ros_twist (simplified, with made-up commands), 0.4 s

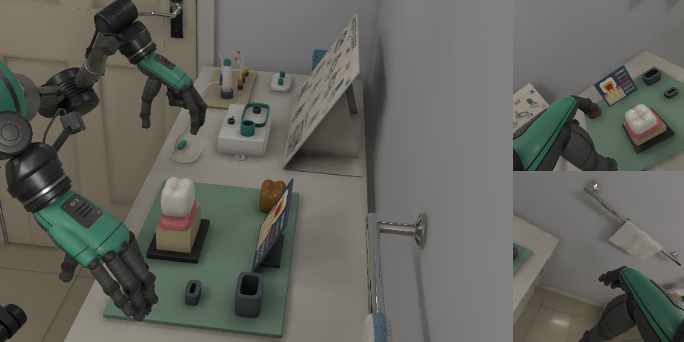R 514 -101 262, 0 0 -100, 100 0 0, 96, tips 15 -12 123, 21 106 124, 4 106 125, -13 107 122, -28 104 102. L 358 377 227, 2 -10 -99, -97 -24 0, 79, tips 15 1 124, 24 -94 125, 6 -93 126, -10 -40 66, -21 -39 60. Camera 884 -621 815, -28 81 -52, 94 35 4

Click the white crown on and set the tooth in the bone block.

finished: true
